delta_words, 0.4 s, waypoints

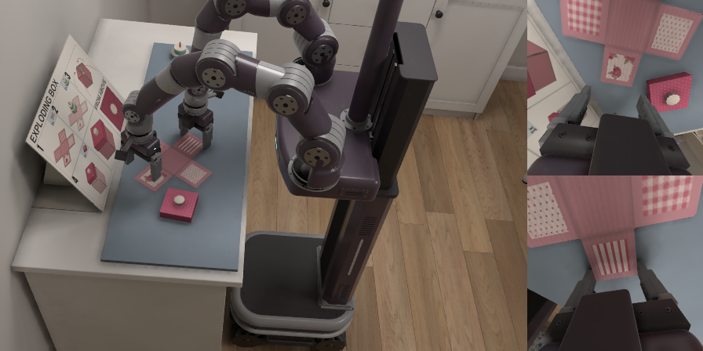R -86 1289 1234, 0 100 1, -82 0 57, 77. L -215 1228 1052, -1 100 0, 83 1 -56, 85. Base. Camera 1315, 7 76 65, 100 -9 0

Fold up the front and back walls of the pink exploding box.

R left 3 up 13 near 4 tipaway 10 tipright 7 close 3 L right 5 down 26 away 3 tipaway 0 B500500500
